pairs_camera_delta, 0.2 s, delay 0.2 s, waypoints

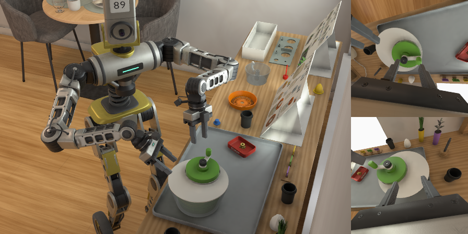R -18 179 1811, 74 63 25, -26 60 -76, 60. L 91 78 1859, 7 91 40, 71 -33 62, 50. Base. Camera 1461, -1 -79 -61

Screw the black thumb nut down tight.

done
